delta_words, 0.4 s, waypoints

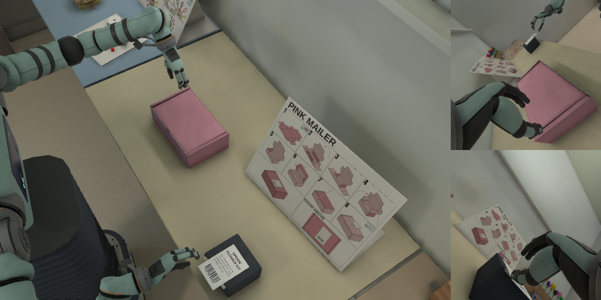R -88 1099 392, 76 57 29, 50 -82 28, 31, tips 13 18 105, 17 61 105, 4 62 105. L -157 1056 979, 1 100 -2, -63 2 78, 43, tips 12 -11 105, 17 -67 105, 4 -68 105. Base. Camera 1207, 0 83 56, 100 0 0

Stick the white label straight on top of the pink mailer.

R down 15 near 40 tipaway 3 cw 2 tipright 11 open 2t500499500i500502500m500501500 L left 1 up 1 open 1t501499500i500499500m500500500 B499500500
